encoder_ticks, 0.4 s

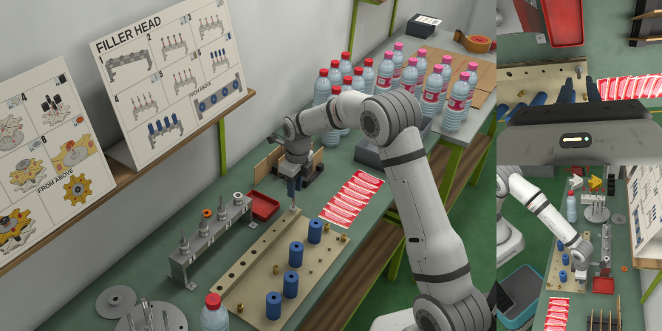R joints 78 35 95 0 50 -26, 176 -557 119, 0 0 -100, -79 -61 0, 25. Torso joints 523. Base. Camera 589 449 1084, -21 -75 -63, -96 27 -1
2938,2446,3125,2048,2622,1754,25,523,0,0,2048

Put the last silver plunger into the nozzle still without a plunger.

2936,2468,3132,2046,2594,1757,25,523,0,0,2048
